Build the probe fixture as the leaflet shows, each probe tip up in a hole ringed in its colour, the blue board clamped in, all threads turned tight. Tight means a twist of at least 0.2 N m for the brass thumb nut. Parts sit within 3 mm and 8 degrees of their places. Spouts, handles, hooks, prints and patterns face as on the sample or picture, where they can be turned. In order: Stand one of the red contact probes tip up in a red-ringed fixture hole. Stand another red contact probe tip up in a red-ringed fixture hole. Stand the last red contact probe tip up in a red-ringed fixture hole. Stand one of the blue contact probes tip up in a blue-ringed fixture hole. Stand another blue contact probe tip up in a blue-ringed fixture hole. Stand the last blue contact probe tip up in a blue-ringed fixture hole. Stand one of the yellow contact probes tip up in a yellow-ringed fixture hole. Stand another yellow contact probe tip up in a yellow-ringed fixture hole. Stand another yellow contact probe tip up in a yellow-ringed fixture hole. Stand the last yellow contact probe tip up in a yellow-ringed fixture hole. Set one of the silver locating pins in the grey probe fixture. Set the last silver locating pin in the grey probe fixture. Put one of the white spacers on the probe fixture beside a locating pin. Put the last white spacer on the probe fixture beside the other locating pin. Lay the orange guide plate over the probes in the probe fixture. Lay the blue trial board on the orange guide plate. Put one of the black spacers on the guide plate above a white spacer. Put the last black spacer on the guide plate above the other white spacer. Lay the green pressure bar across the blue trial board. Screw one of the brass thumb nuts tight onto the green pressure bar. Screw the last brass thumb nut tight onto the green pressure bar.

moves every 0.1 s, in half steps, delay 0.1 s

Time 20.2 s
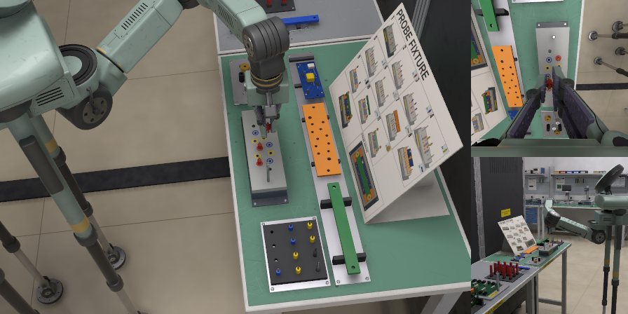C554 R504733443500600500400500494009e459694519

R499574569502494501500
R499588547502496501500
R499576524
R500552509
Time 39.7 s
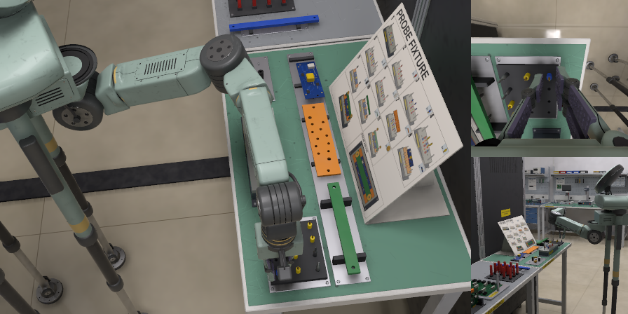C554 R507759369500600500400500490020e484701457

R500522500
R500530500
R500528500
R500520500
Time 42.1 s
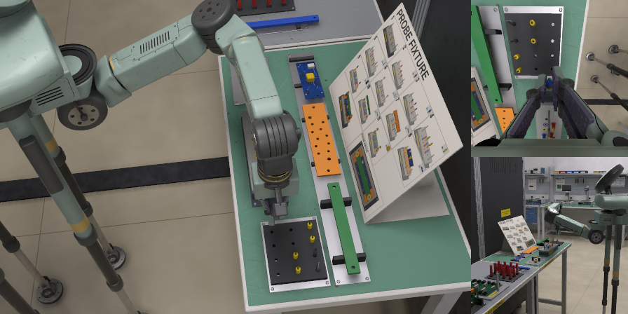C554 R506743395501600499400501490008e479694481

R497456601
R496470603
R496486603
R497516601
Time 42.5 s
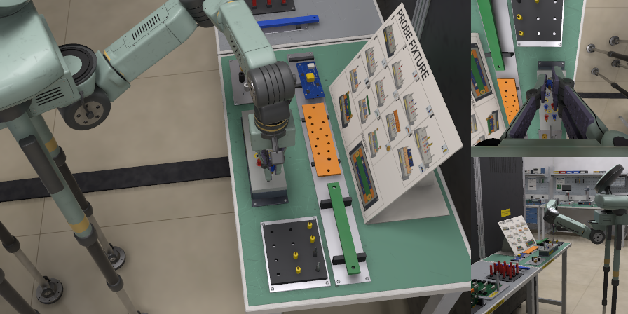C554 R505734417501600500400501490008e471691499

R498548586
R500578563
R500588536
R499574515
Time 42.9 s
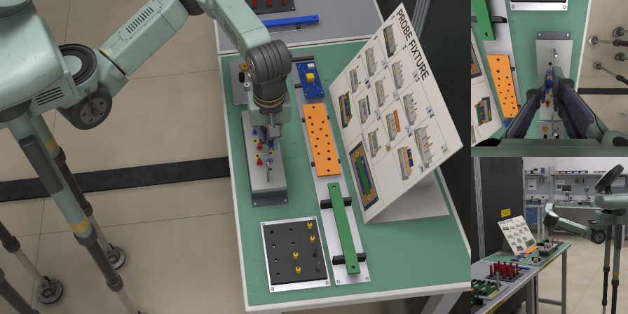C554 R505743435500600500400500490008e464697515

R500546504
R500522500
hold
R500500500
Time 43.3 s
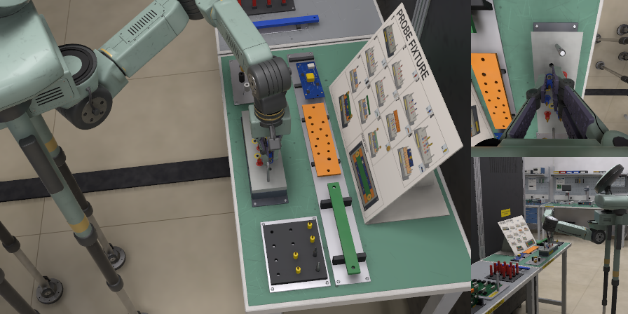C554 R505754437500600500400500490008e464702517

hold
hold
R500504500
R500510500
R500514500
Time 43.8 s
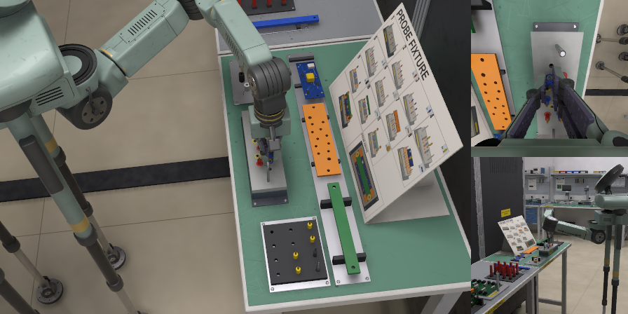C554 R505755437500600500400500490008e464702517

R500514500
R500514500
R500516500
R500518500
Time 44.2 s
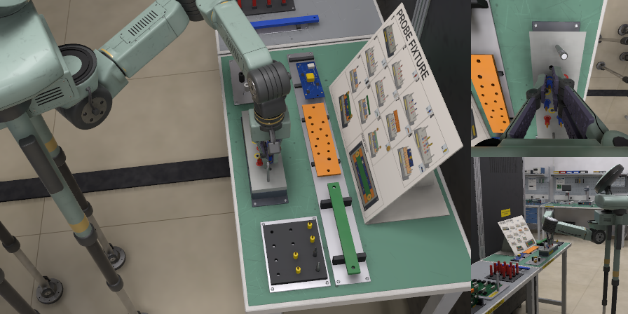C554 R505758437500600500400500490008e464704518

R500516500
R500512500
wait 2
R500506500
R500502500500500500510
R500502500500500500504
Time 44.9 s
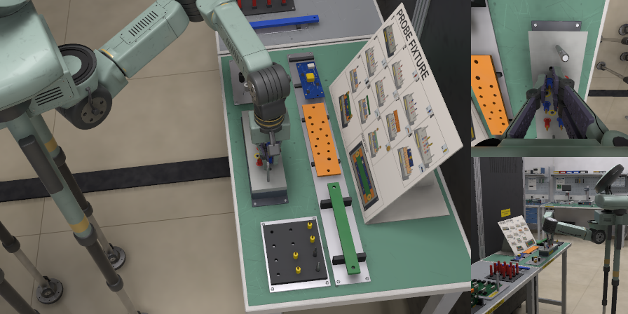C554 R505759437500600500400500490008e464704518

hold
R500498500
R500492500
R500482500
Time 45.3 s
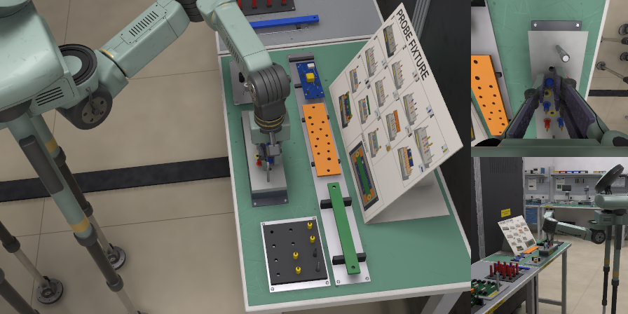C554 R505759437500600500400500490013e464704518

R501468498
R502444496
R504420493500500500507
R512414477500504500500
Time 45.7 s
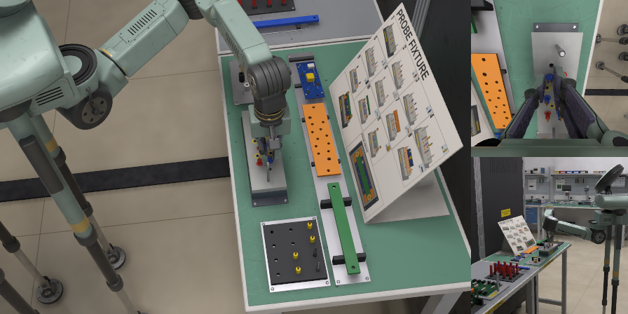C554 R505752437500600500400500490013e464701517

R521424457500506500500
R532462436500508500500
R539502421500508500500
R544532417500508500500
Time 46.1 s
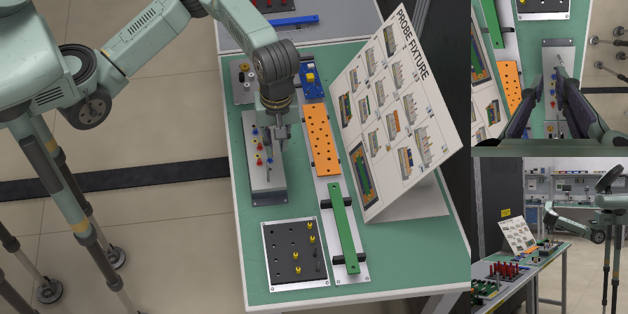C554 R509737428500600500400500494020e468694507

R542548420500506500500
R538556423500506500500
R536560427499508497500
R537562429499508497500
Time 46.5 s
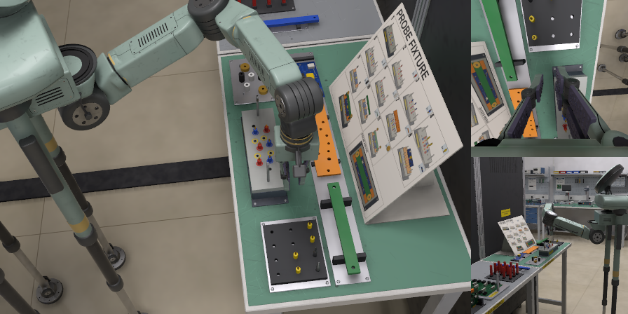C554 R518745411499600500400499499020e478698491

R534560436498508499500
R522548455
R513534473
R507518490
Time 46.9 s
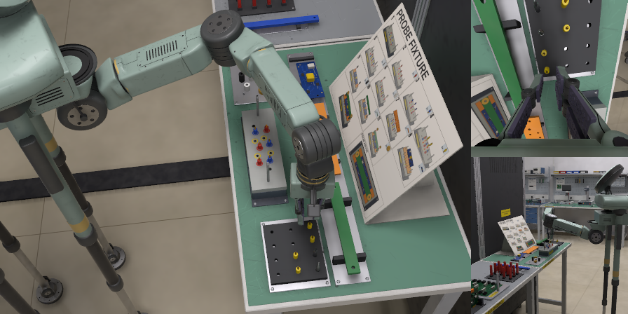C554 R524757398499600500400499505020e483704478

hold
hold
hold
R500510500
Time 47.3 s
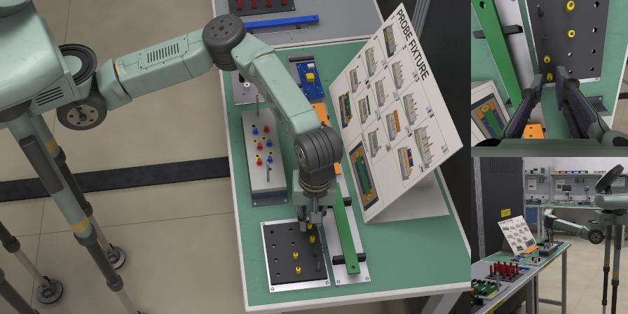C554 R525759397500600500400500505020e484705477

R500522500
R499530502
R499530502
R500520500
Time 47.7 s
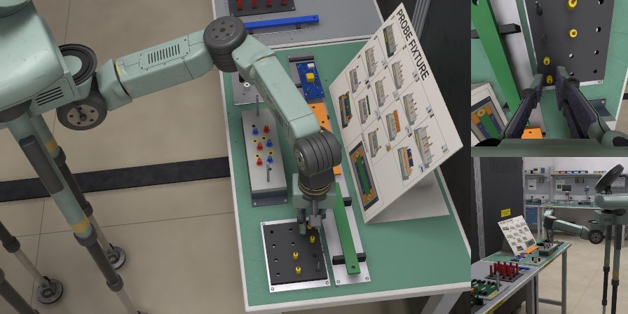C554 R525763397500600500400500505020e484707478

R500510500500500500480
R500504500
R500502500
hold
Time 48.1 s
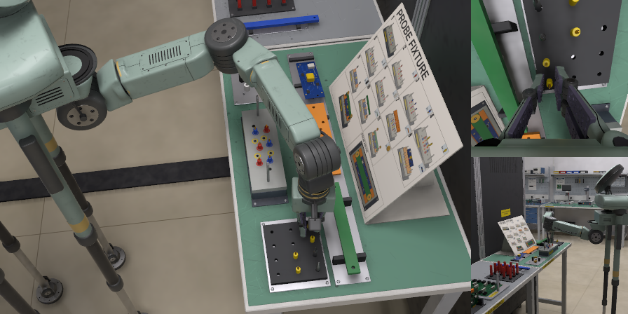C554 R525766397500600500400500505014e484708478

hold
hold
hold
R500490500
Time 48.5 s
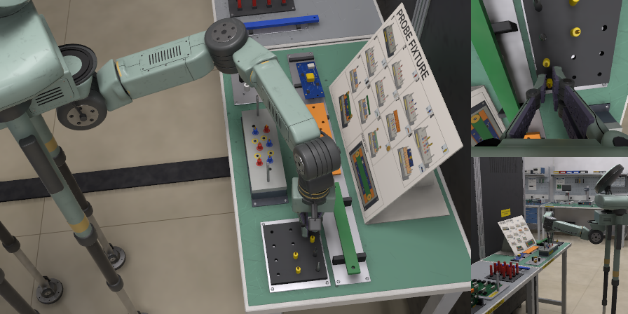C554 R525766397500600500400500505009e484708478

R500474500
R497454505
R494438513502502501500
R485424535502512501500
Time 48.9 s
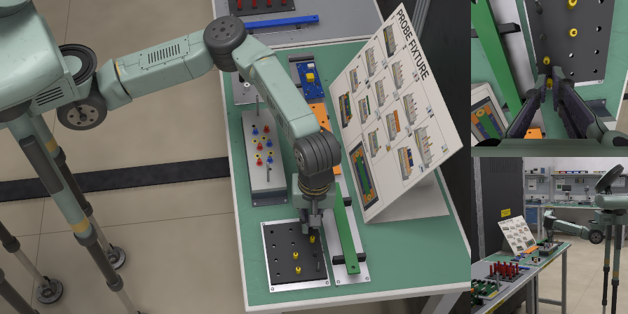C554 R525761397500600500400500505009e484706478

R475424559500524500500
R467434580500530500500
R462448590500532500500
R458462598502532501500
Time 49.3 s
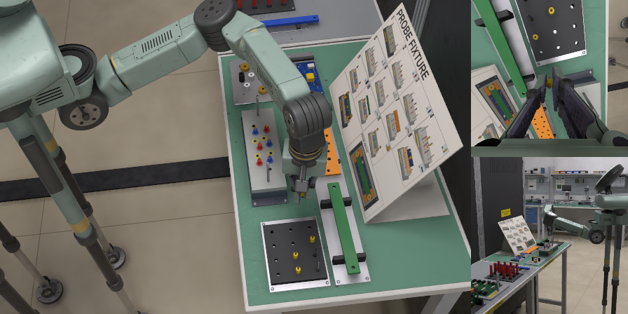C554 R520745409501600500402501519009e479699488

R456472601501532503500e458506589
R456482603501530503500
R457492604501530503500
R456506606502532501500e434506588
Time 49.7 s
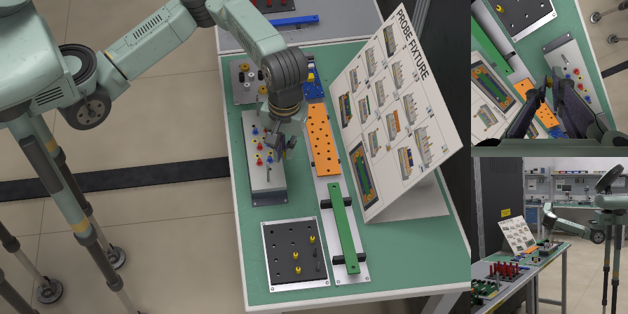C554 R511739430501600499409501541009e470699508

R457522599502532501500e426500582
R464550581501532503500
R473574563501530503500
R487568536502518501500
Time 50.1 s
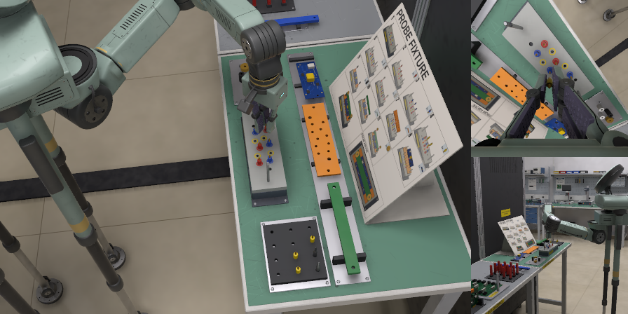C554 R502743451501600500421501562009e456702526

R494548513500506500500
R497524501
hold
hold
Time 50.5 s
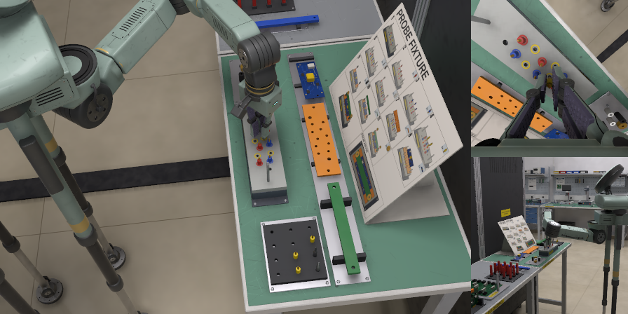C554 R500754455500600500427500568009e453709531

hold
R502506501
R502512501
R500514500
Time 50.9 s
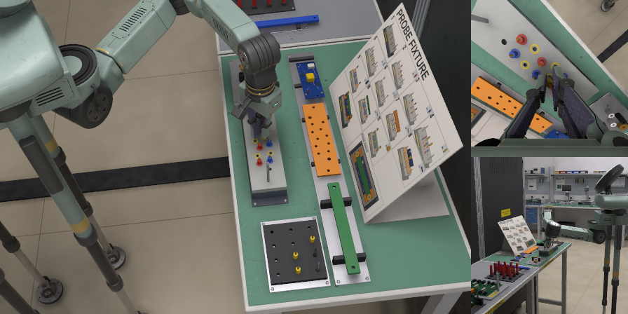C554 R501755455500600500426500568009e453709531

R501512498
R500512500
R500516500
R500518500
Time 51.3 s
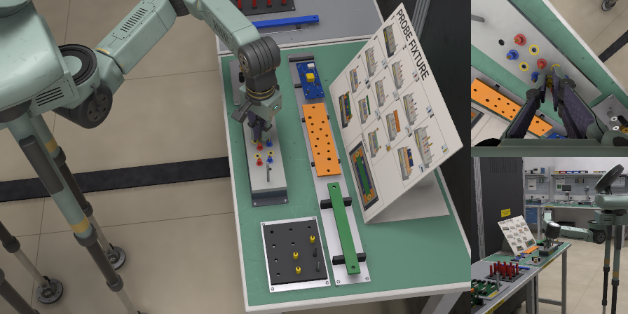C554 R501758455500600500426500568009e453710531

R500516500
R500512500
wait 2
R500506500
R500502500500500500510
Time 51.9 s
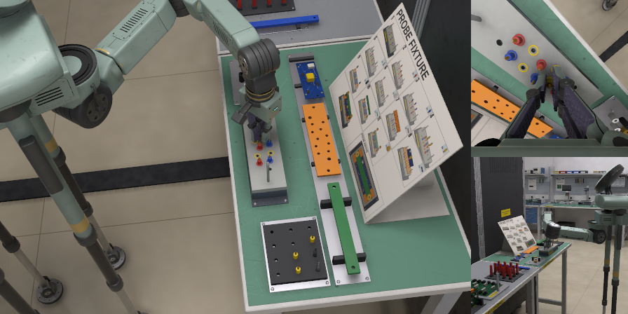C554 R501759455501600500426500568009e453711531

R500502500500500500503
hold
R500498500
R500494500
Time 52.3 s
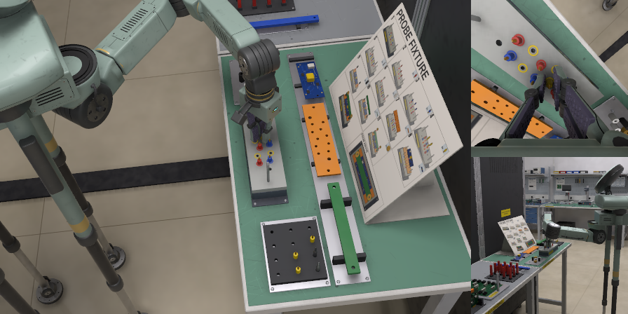C554 R501759455501600500426500568012e453711531

R500478500
R502460496
R507438481
R515424461500498500508
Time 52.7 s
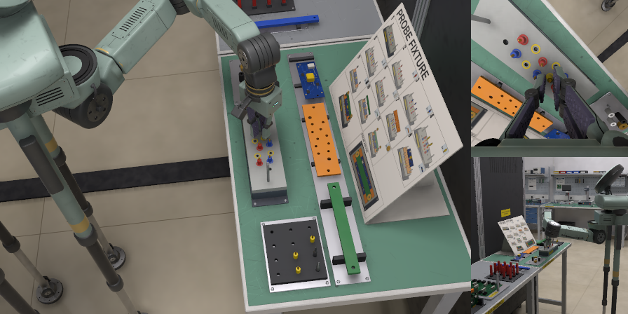C554 R501753455501600500426500568012e453708530

R527432433502492501500
R534450410500484500500
R537472398500478500500
R540486397500476500500
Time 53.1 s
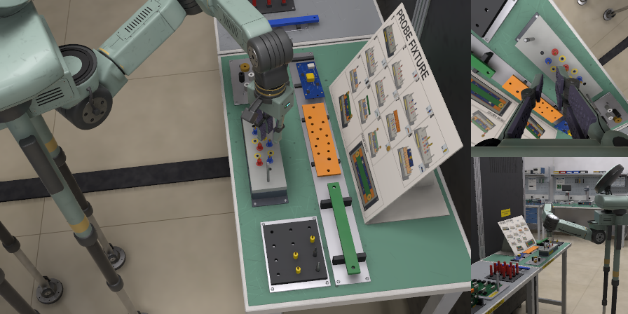C554 R507740439500600500421500562020e462699518

R541494391500478500500
R540500393498478499500
R541508391498478499500
R543516392499476497500
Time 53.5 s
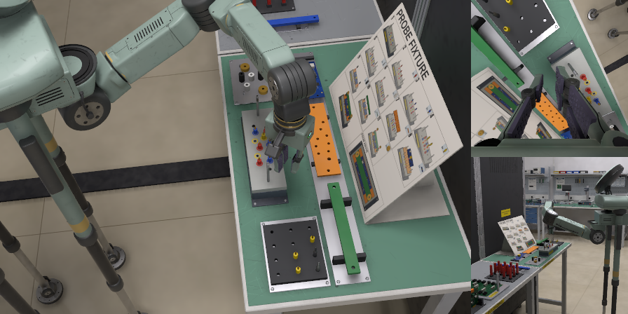C554 R515738416499600500412499547020e474694497

R539530399499478497500
R538546405499478497500
R532568422498478499500
R525582441498478499500
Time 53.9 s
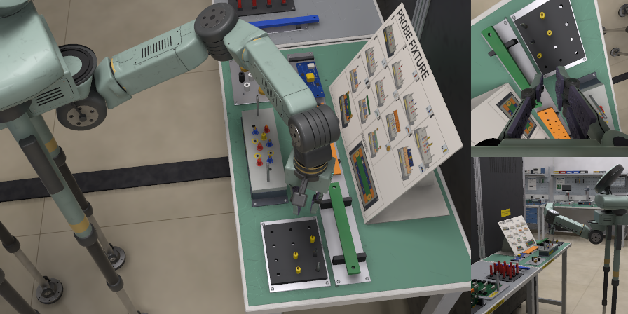C554 R523745394499600500405499532020e481696476

R514574467
R506552487499496497500
R501526498
hold
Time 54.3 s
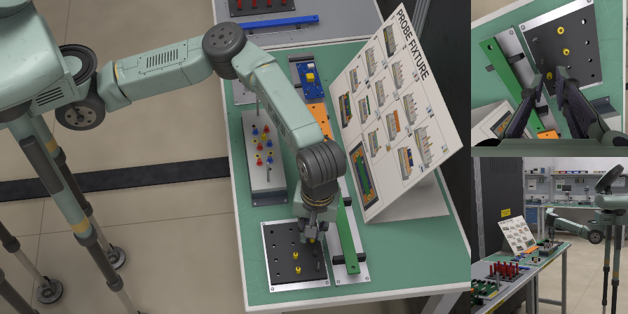C554 R525759388500600500403500524020e484703468

R501502503500500500500
hold
R500504500
R500512500
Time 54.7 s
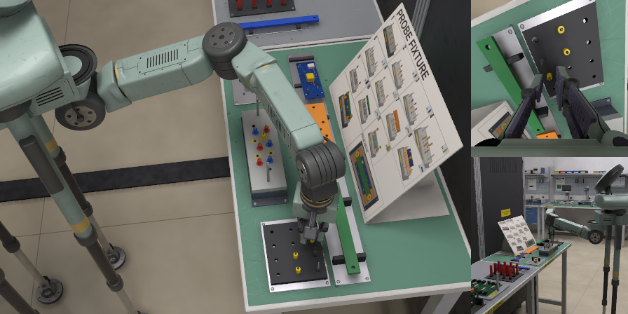C554 R525759388500600500403500524020e484703469

R500522500
R502528501
R500528500
R500520500
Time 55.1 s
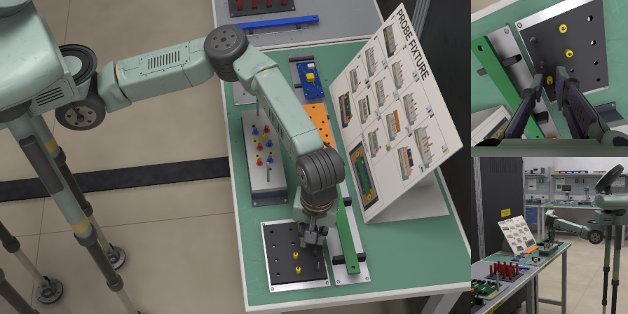C554 R526764388500600500403500524020e485705469

R499512502500500500480
hold
R500502500
hold
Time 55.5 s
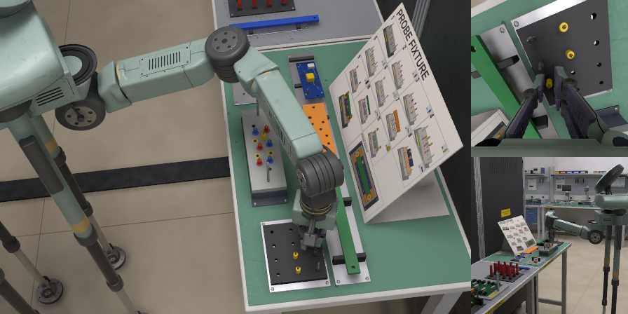C554 R525766389500600500403500524011e485707469

hold
hold
hold
hold
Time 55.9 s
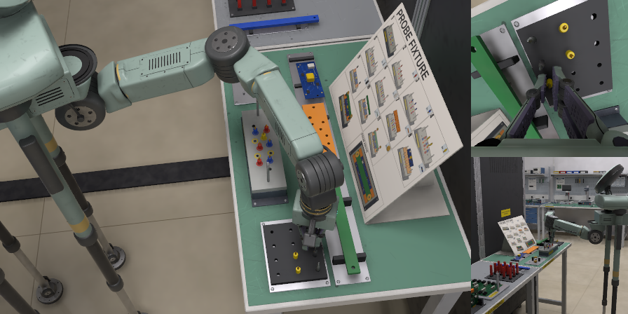C554 R526766388500600500403500524009e485707469

R500490500
R499478502
R498462508
R493450519
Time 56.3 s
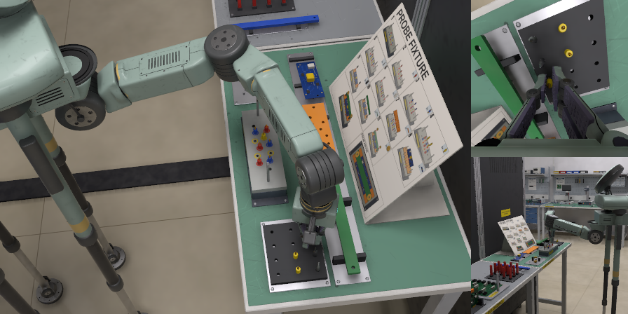C554 R525763389500600500403500524008e485706469

R483440543
R473438567
R468442582
R467448589
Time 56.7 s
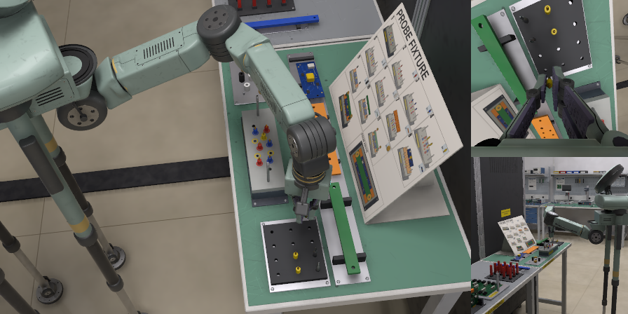C554 R521751399501600500403501524008e482699478

R465454592
R465460594
R464466596
R464476596
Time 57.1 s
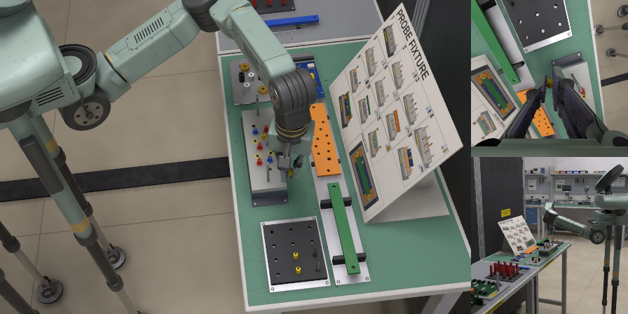C554 R514741419501600500403501524008e474694496

R463496598
R465520592
R473550572
R481572547
